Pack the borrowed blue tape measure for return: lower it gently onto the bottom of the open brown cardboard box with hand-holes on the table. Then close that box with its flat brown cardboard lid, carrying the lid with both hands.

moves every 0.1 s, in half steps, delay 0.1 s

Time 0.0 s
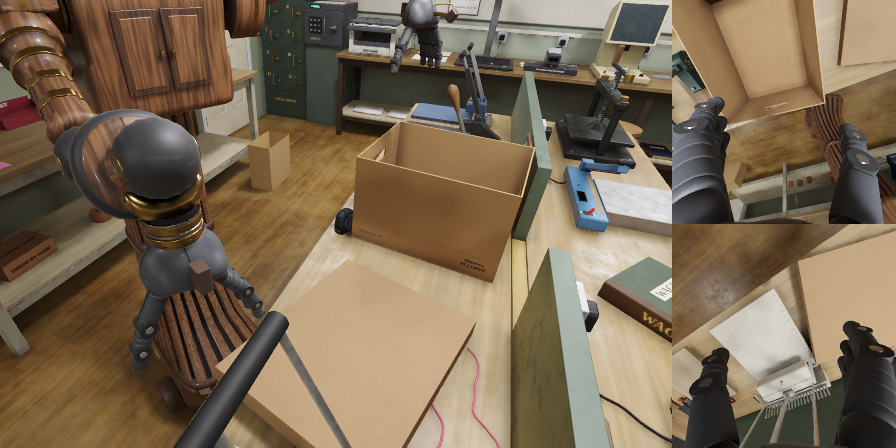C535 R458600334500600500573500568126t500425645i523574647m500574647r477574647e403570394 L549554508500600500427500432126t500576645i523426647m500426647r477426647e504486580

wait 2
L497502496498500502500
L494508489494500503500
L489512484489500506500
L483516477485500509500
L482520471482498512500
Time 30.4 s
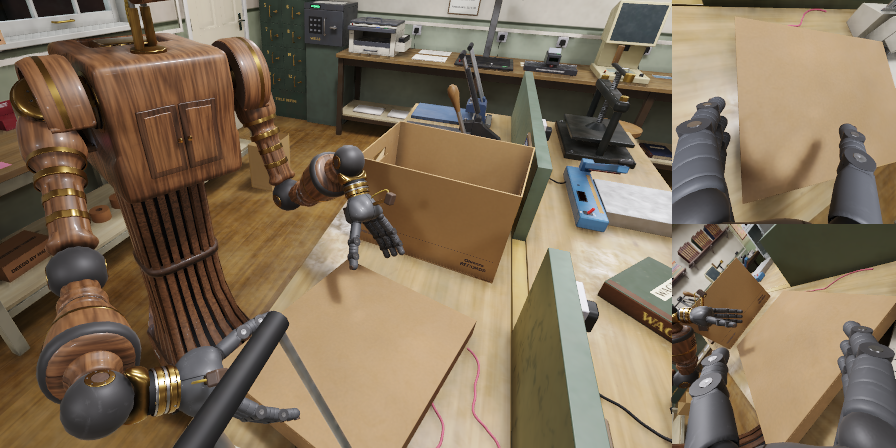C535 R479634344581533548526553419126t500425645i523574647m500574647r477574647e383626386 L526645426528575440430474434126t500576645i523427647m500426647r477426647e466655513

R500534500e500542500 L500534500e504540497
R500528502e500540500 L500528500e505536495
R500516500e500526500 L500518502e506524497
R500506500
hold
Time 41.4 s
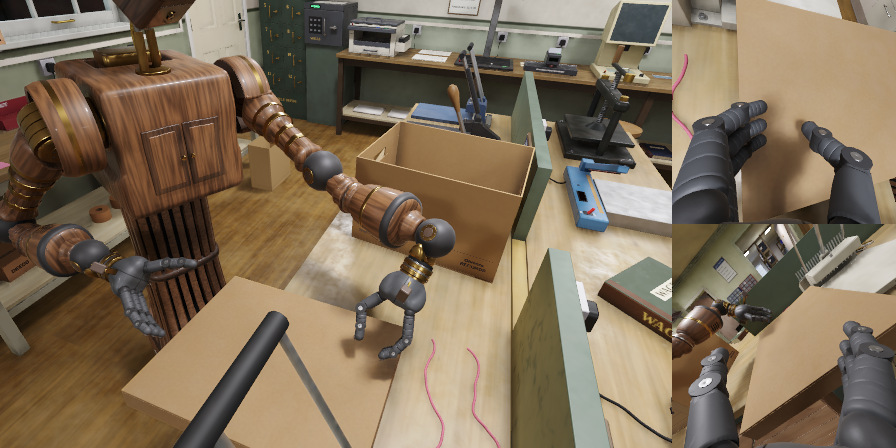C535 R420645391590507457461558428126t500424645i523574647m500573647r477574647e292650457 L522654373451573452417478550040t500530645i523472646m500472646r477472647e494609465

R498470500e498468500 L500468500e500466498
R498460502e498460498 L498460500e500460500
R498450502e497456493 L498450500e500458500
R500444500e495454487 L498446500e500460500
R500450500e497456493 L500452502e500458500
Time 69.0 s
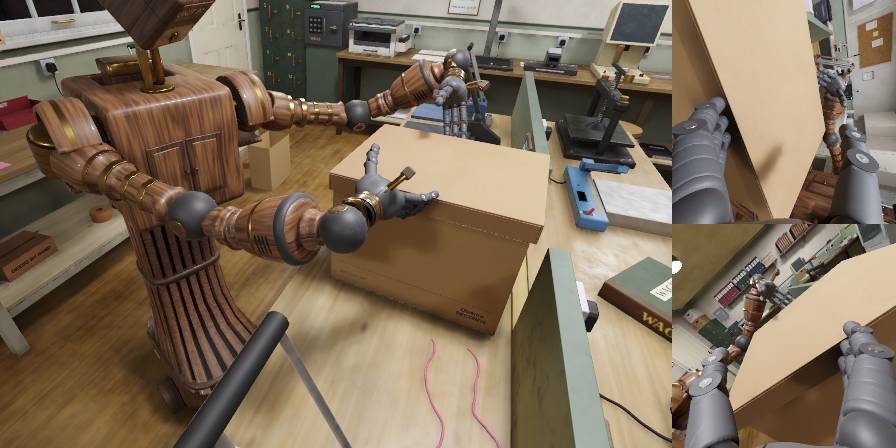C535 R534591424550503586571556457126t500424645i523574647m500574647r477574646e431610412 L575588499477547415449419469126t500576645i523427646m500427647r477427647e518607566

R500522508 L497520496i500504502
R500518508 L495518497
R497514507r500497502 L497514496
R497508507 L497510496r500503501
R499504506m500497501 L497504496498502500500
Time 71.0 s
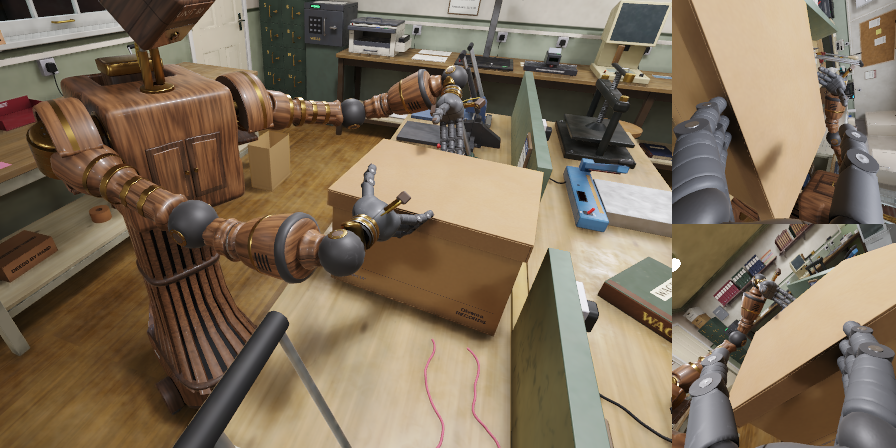C535 R533602424549503587571556458126t500424645i523574647m500572647r477573647e430615413 L576599500476547415450419470126t500575645i523428647m500428648r477427647e515608573

R491484487m500501500r500501500 L507484513i500498499m500498499
R494474491m500502499 L503474507i500497499r500498499
R497464494r500502500 L501464504
R498458498r500501500 L498460502
R498464500m500501500 L498464500
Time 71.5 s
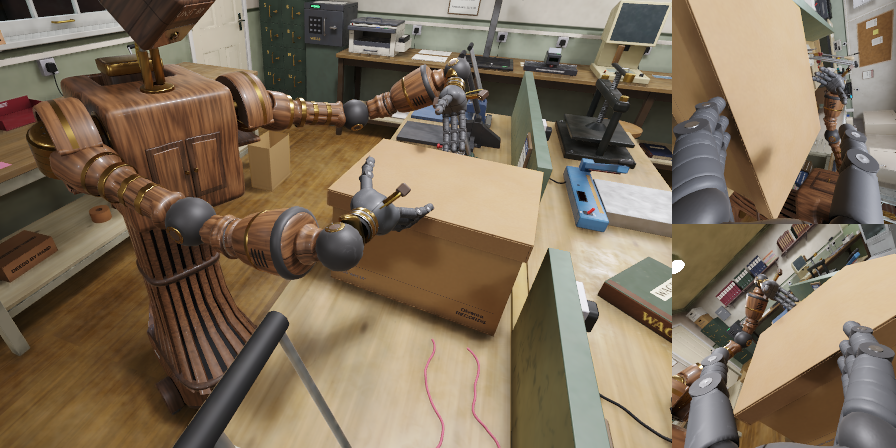C535 R532595421549502587571556459126t500424645i523574647m500573647r477574647e430612411 L577593502476546415450419470126t500575645i523427647m500427647r477426647e517608569

R498472500 L500472500
R500484500 L500482500
hold
hold
hold
R487494474500502498500 L514484487490504490500
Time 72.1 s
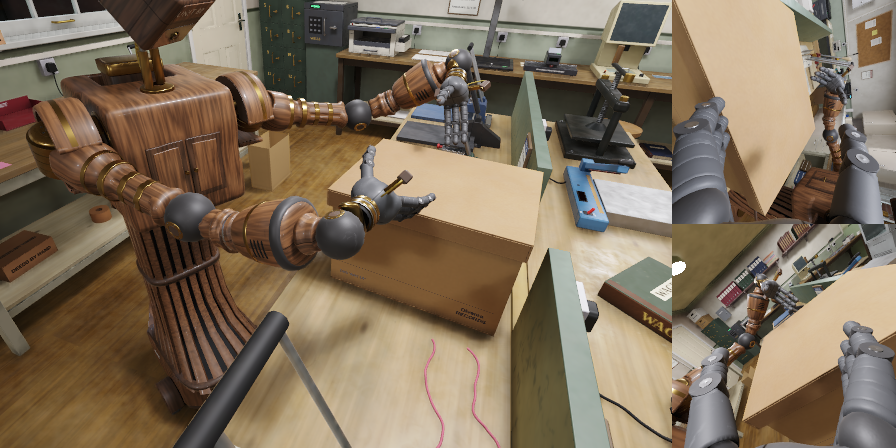C535 R532590421549502587571557459126t500425645i523574647m500574647r477574647e430609411 L577588502476546415450419470126t500575645i523426647m500427647r477426646e519606565

R473488446501506494500 L529468470480508479500
R461484422502508491500 L536460446479510474500
R450484410502508491500 L540456423483508473500
R441480405500508490500 L537458405498502480500
R433480407500508488500 L532464394514494487500
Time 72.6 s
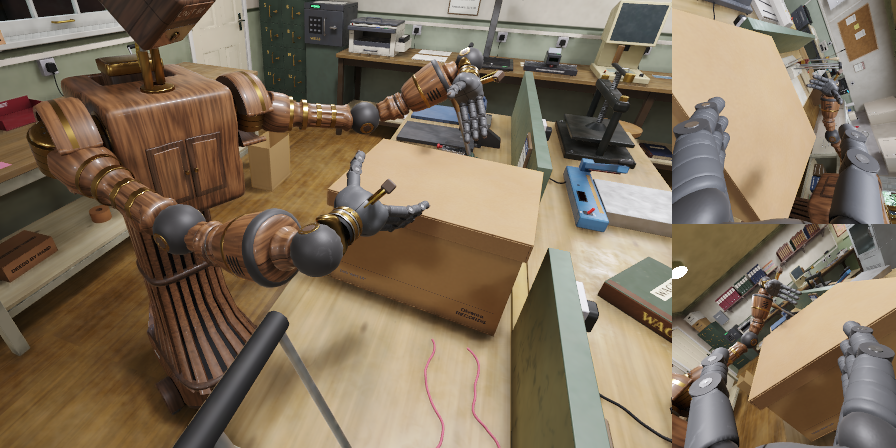C535 R524587406553499584572553455126t500425645i523574647m500574647r477574647e425613403 L585580492477538410435426486126t500575645i523426647m500427647r477426646e525603548

R426480410498508488500 L527476387527486491500
R422480411498508488500 L522490384535480493500
R417480416496506489500 L518510384539478490500
R412484423494506491500 L517528387542478488500
R407482430492506491500 L513540389546478483500
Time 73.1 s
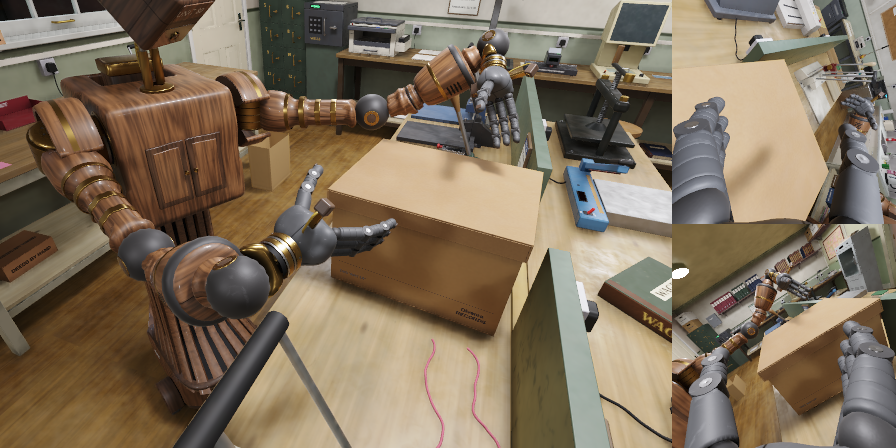C535 R504582381560495580573544448126t500425645i523574647m500574647r477574647e413619390 L592576461491560421431438462126t500575645i523426647m500427647r477426646e527589519

R404482435492506489500 L507546391549478478500
R401484442490506490500 L502550394550480472500
R401486452488504492500 L496548397550482466500
R407488463489502494500 L490542406550484462500
R415488472489502496500 L483532414549488458500
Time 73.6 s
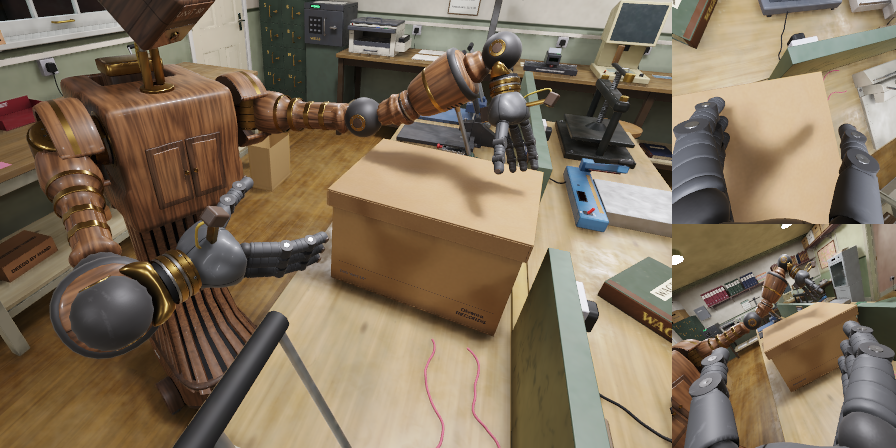C535 R478578364564497577573533440126t500425645i523574647m500574647r477574647e396624379 L594589433519587455432478430126t500575645i523426647m500427647r477426646e518584491

R427490480489500498500 L476522419546492454500
R436492486491500498500 L469510423546494452500
R449494491493500497500 L461500426544498453500
R460496495494500499500 L454492429544502453500
R479496498 L446488433544506453500
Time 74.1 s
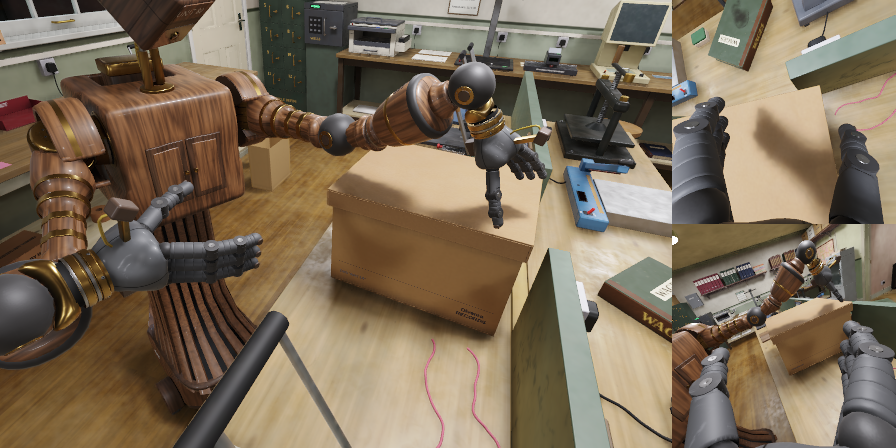C535 R459576359565502576573525436126t500425645i523574647m500574647r477574647e383626373 L587593411556582495439537429126t500575645i523426647m500427647r477426646e501587467

L438488434544510455500
R500498502 L433496440547512460500
R500500502 L431508446550514466500
L435532460555518477500
L444560474557518489500
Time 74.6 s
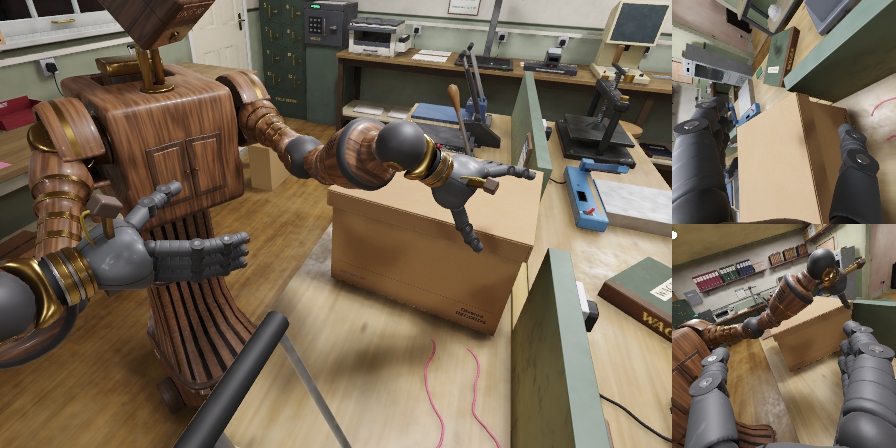C535 R456575358565503576573524436126t500425645i523574647m500574647r477574647e381625372 L571591395584552517457582462126t500575645i523426647m500427647r477426646e482596452

L465588497556516504500
L482606514552514514500
L490610524545512522500
L491604528541510523500
L489592529537510521500
